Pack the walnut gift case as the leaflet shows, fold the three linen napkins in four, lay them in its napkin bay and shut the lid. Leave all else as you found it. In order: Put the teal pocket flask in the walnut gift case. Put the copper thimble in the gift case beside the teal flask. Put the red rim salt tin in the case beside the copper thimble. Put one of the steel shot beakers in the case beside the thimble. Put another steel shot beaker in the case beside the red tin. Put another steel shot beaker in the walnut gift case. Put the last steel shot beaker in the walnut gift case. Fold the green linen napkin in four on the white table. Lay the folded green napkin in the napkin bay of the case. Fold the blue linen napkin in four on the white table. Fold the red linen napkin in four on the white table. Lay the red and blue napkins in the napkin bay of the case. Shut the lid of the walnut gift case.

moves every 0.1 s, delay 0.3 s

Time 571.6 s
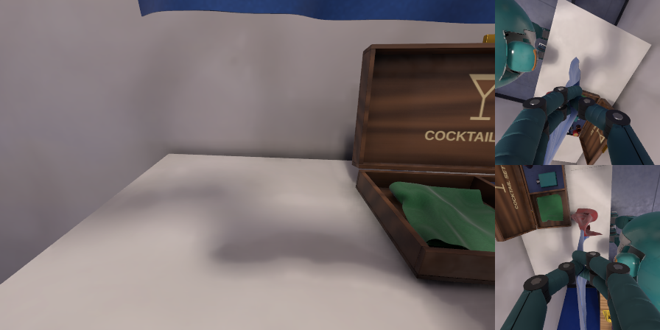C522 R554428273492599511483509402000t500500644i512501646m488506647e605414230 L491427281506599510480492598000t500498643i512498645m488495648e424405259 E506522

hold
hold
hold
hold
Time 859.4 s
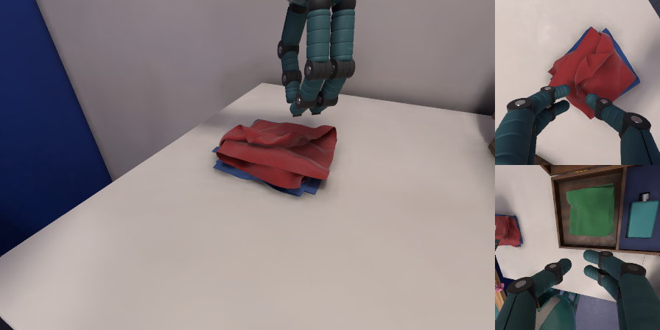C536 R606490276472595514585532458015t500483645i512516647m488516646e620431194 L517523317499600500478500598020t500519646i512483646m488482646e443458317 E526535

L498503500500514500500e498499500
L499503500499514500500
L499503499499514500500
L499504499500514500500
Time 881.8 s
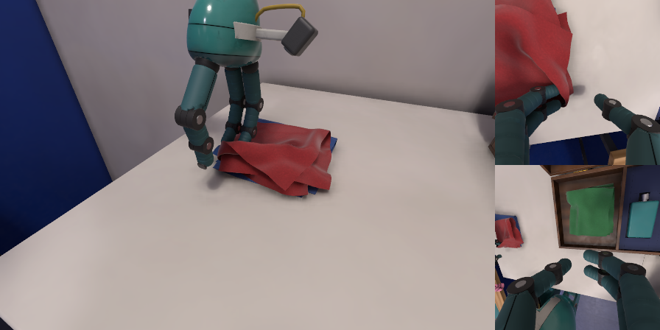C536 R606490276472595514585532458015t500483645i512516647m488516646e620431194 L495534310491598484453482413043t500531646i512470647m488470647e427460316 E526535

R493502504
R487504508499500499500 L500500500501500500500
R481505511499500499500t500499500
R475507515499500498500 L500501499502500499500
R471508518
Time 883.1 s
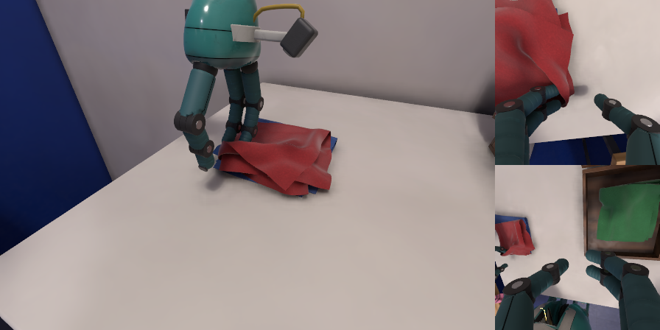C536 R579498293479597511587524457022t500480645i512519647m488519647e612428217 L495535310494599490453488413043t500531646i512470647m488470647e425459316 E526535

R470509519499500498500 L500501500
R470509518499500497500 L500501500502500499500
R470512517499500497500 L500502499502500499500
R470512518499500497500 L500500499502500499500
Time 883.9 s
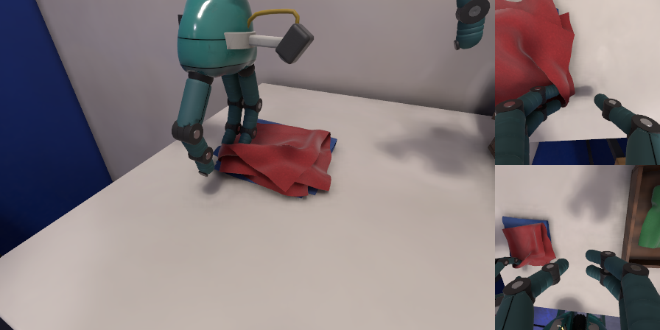C536 R553508309487599506589515456022t500480645i512519647m488519647e594430242 L495536310497600496453495412043t500531646i512470647m488470647e424459315 E526535

R472516516499500497500e469509523 L499500500502500498500
R472517516499500496500 L500501500502500499500
R471516516499500496500 L500501500503500499500
R471517516499500497500
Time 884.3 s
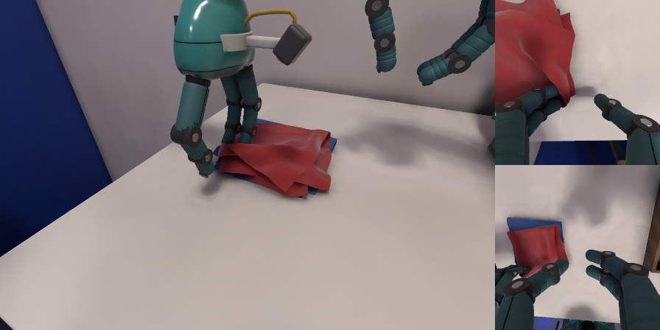C536 R540515316491600504589510456022t500480645i512519647m488519647e581434252 L494536310499600499453498412043t500531646i512470647m488470647e422459315 E526535

R473517516499500497500 L500500500502500499500
R475518514499500497500 L500500499502500499500
R479520511499500498500 L500501499502500499500e499496500
R484521509499500498500 L500501500501500499500
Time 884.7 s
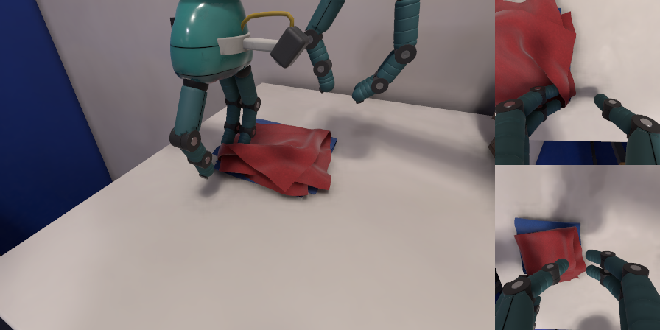C536 R528522323497600502589504455022t500480645i512519647m488519647e566441261 L495536310501600502453502412043t500531646i512470647m488470647e422459315 E526535

R490520506
R493520504
R496518502
R498517501
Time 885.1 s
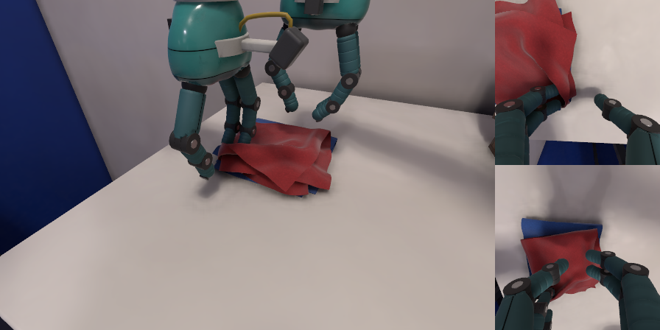C536 R521530327499600500590500455022t500480645i512519647m488519647e556450265 L495536310502600504453504412043t500531646i512470647m488470647e422458315 E526535

R499513501
R500510500e496503500
R500504500e496499500
Re498499500
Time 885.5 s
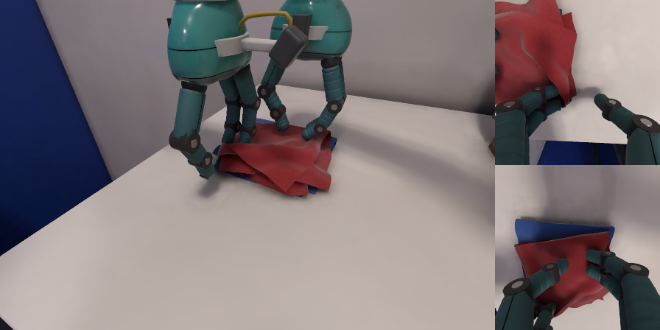C536 R520537327499600500590501455022t500480645i512519647m488519647e554455266 L495536310502600504453504412043t500531646i512470647m488470647e422458315 E526535

R500501500
L500500500
hold
R500502500
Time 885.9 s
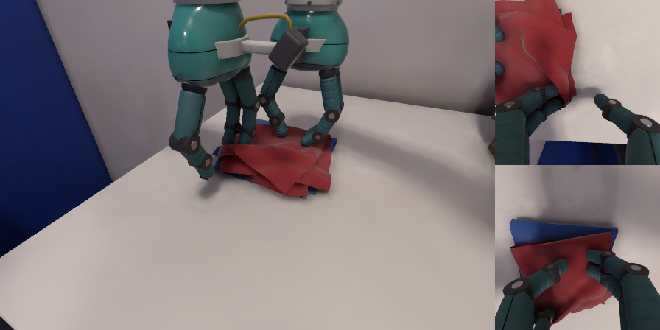C536 R520539327499600500590501455022t500480645i512519647m488519647e553455266 L495537310502600504453504412043t500531646i512470647m488470647e422458315 E526535

R500504500
R500505500
R500504500
R500505500
R500505500
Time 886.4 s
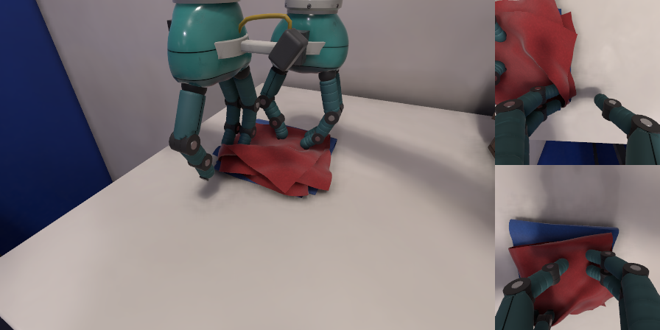C536 R520540327499600500589501455022t500480645i512519647m488519646e553456266 L494536310502600504453504412043t500531646i512470647m488470647e422458315 E526535

hold
hold
hold
R500501500
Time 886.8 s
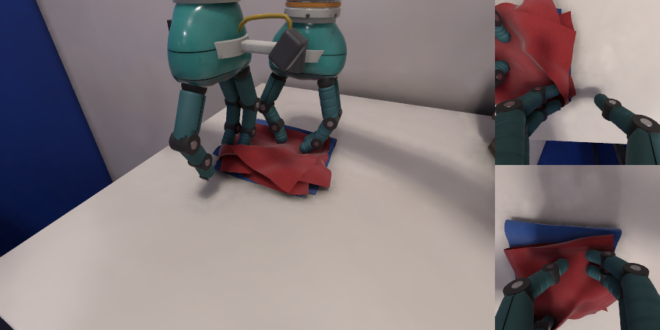C536 R520542328499600500589501455022t500480645i512519647m488519646e553458266 L494536310502600504453504412043t500531646i512470647m488470647e422458315 E526535

R500502500
hold
R500502500
hold
Ri500501500m500501500
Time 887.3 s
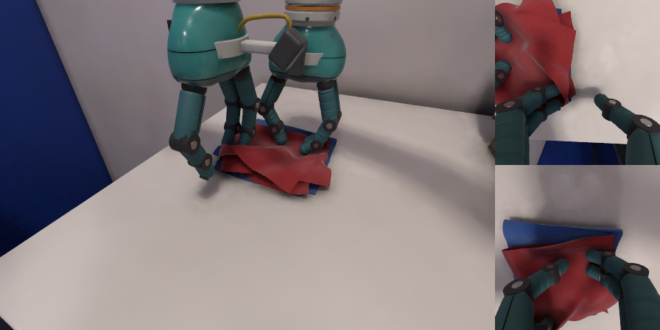C536 R520542328499600500589501455022t500480645i512519646m488518646e553458266 L494536310502600504453504412043t500531646i512470647m488470647e422458315 E526535

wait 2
Rm500501501
hold
R500502500m500501501
L500500499
Ri500501501m500502501 L499500498
Rt500500501 L498501496
L497501496
L497501496
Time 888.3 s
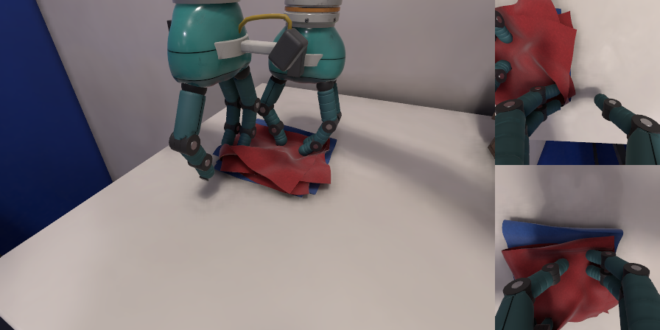C536 R520542328499600500589501455022t500480645i512519646m488519647e553458266 L494536309502600504453504412044t500531646i512470647m488470647e422458315 E526535

L497501496
Rt500499500 L498501496
L498500496
L497501496
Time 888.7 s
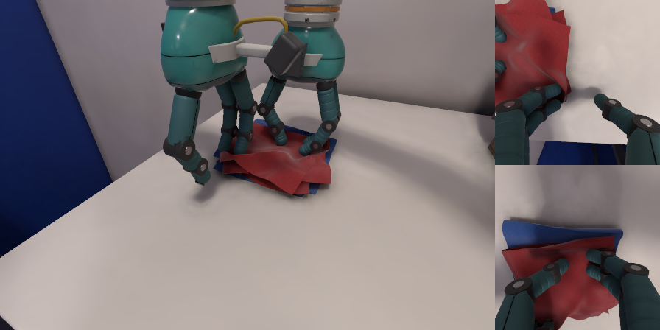C536 R520542328499600500589501455022t500481646i512519647m488519647e553458266 L493537307502600504453504412044t500531646i512470647m488470647e421458314 E526535

L497501496
Rt500499500m500502500 L497501495
L498501495
L498502496
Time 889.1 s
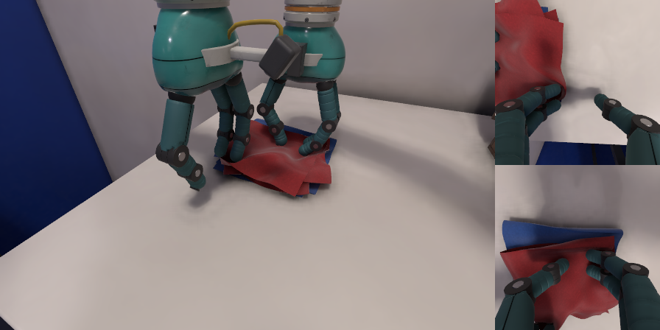C536 R520542328499600500589501455022t500480646i512519647m488519647e553458266 L492537306502600504453504412044t500531646i512470647m488470647e420458314 E526535

Ri500501500 L497502496
L497502495
L497502495
L498501497
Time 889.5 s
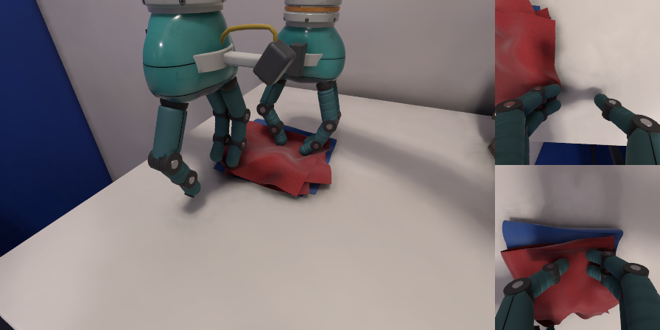C536 R520542328499600500589501455022t500480645i512519647m488519646e553458266 L491538304502600504453504412044t500531646i512470647m488470647e419459314 E526535

Rt500499500
Rm500501501
hold
hold
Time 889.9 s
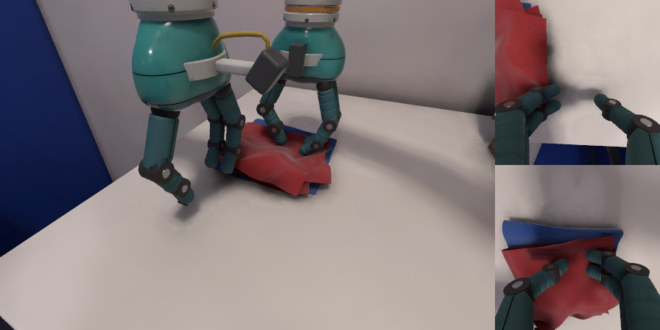C536 R520542328499600500589501455022t500480645i512519647m488519646e553458266 L490538302502600504453504412044t500531646i512470647m488470647e418459314 E526535

Rt500499501 L500497499t500503500i500497500m500497500
L498494498
L496490498500503500500
Rm500502501 L495488499500505500500
L494488503500508500500m500499500
L494490505500511500500
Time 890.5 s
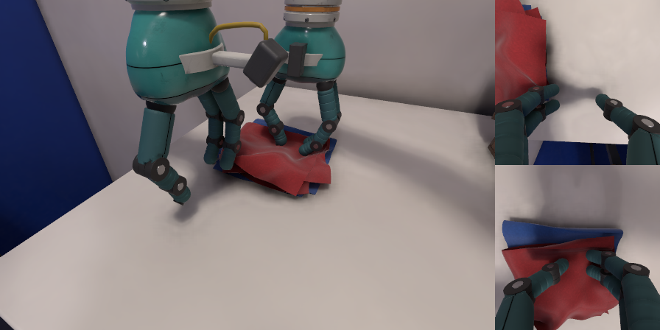C536 R520542328499600500589501455022t500480646i512519647m488519647e553458266 L489536301502600504451504413049t500533646i512468647m488468647e417457313 E526535

Rt500499500 L494491506499511500500
L494491506499511501500
L494491506500512501500
L495492506500512500500
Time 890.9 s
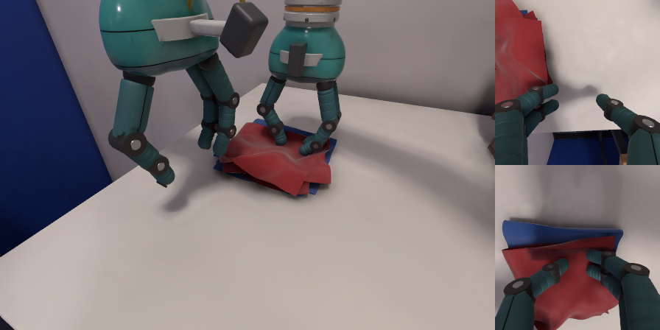C536 R520542328499600500589501455022t500480646i512519647m488519647e553458266 L487531303503600503439504421049t500534646i512467647m488467647e413454312 E526535

L495492506499510500500
L495493505499509500500
Ri500501500 L497495504500507501500
Ri500501500 L498497503500504501500
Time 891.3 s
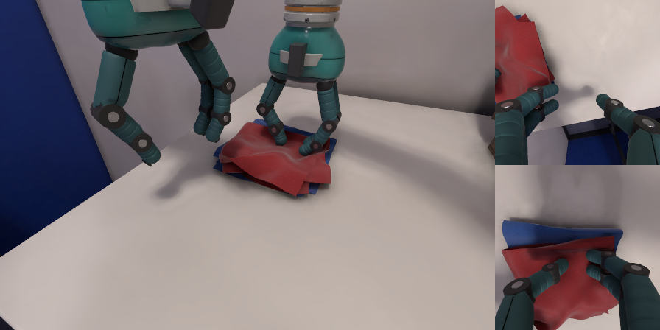C536 R520542328499600500589501455022t500480646i512519647m488519647e553458266 L484528305503600502427504432049t500534646i512467647m488467647e410452310 E526535

Ri500501500 L500499501500502500500
Ri500500501
L500500500
hold
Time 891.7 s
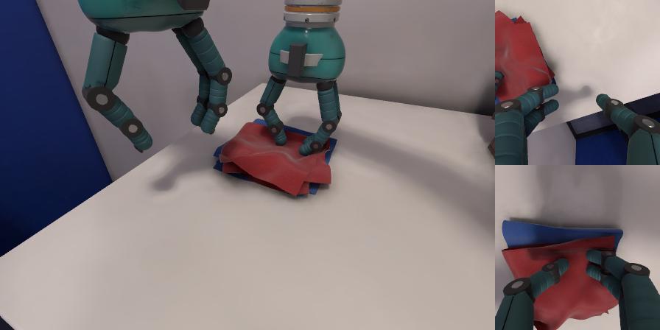C536 R520542328499600500589501455022t500480645i512519646m488519647e553458266 L483526306502600502422503437049t500534646i512467647m488467647e409451310 E526535

hold
R500500500i500500499 L500500501500501500500
R500497500 L501500502500502500500
R501493499m500502500 L501500502500503500500
R502489499t500501500i500501500 L502499502500505500500
R505484497m500499500 L502499503500507500500
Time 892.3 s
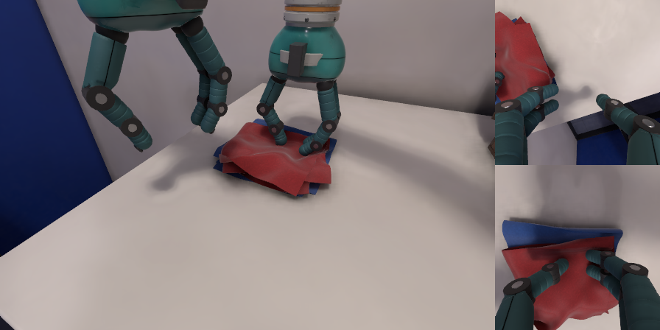C536 R520542328500600500589501455022t500479646i512519647m488519647e553458266 L483526306502600502421503438049t500534646i512467647m488467647e409451310 E526535

R507481496501500501500m500499500 L503499504500509500500
R509479495501500502500 L503499505499511500500
R511479494501500502500 L503499505499511500500
R512478493501500502500 L503499504500511500500
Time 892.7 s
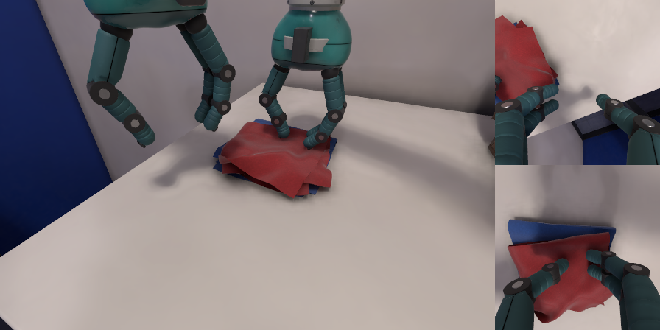C536 R521536327499600501589501455023t500480646i512519646m488520647e557452265 L484525308503600502416503445049t500534646i512467647m488467647e409451310 E526535

R513478493500500502500e518480492 L504499505500511500500e504497501
R518479491500500502500e521480490 L506500505500512500500
R524481488501500503500e528481486 L507501505500512500500
R529481486501500503500 L508501505500512500500
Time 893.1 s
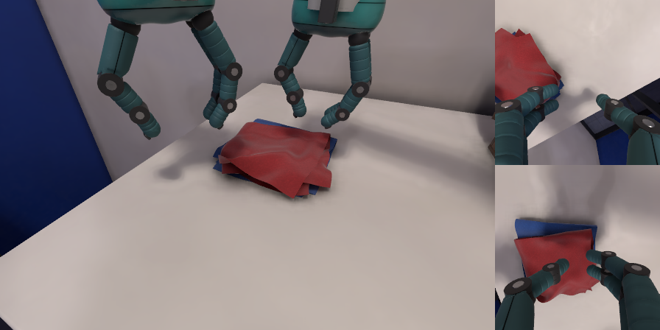C536 R526527324496600503589504455022t500480646i512519646m488520647e565444262 L485525309503600501408503460049t500534646i512467647m488467647e411451310 E526535

R531482485501500503500 L509500505500511500500
R532485484501500503500 L509502505500511500500
R532483485501500503500 L509502505500511500500
R532483485 L509501505500511500500
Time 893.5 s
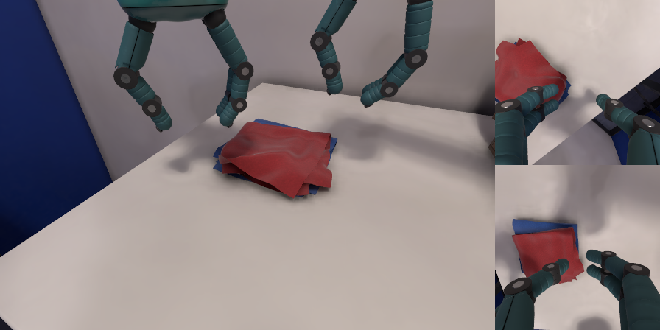C536 R537518319493600505589509455022t500480646i512519646m488520647e579436254 L489525312503600500403503477049t500534646i512467647m488467647e414452311 E526535

R532483484500500502500e526489476 L509501505500511501500
R532483484501500503500e526490474 L509501505500511501500
R532484485501500503500e526493473 L509502505500511500500
R533485485501500503500e524495474 L510502505500510500500
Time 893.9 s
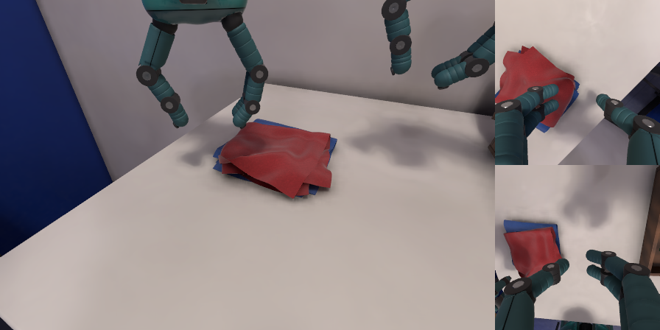C536 R550511312489599506589513456022t500480646i512519646m488520647e592431244 L492526314503600500400503494049t500534646i512467647m488467647e418453313 E526535

R533486484501500503500 L510503505500510500500
R534487483501500502500 L512503504500509500500
R534489483501500502500 L512504504500508500500
R534490484501500503500 L513505503500508500500
